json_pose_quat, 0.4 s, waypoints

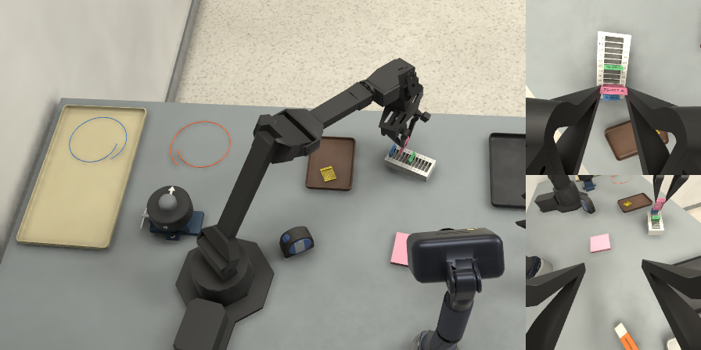R 282 -113 177, 0 79 -61, 99 -7 -9, 66. L 461 161 90, -12 -8 -99, -97 22 10, 27. Camera -514 31 1449, 49 25 -83, 30 -95 -11
{"right": {"position": [0.282, -0.113, 0.177], "rotation": [0.328, -0.670, -0.598, -0.295], "gripper": 0.066}, "left": {"position": [0.461, 0.161, 0.090], "rotation": [0.074, 0.624, -0.778, -0.006], "gripper": 0.027}}

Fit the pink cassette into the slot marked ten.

{"right": {"position": [0.283, -0.113, 0.177], "rotation": [0.327, -0.670, -0.598, -0.295]}, "left": {"position": [0.461, 0.167, 0.074], "rotation": [0.071, 0.625, -0.777, -0.009], "gripper": 0.017}}
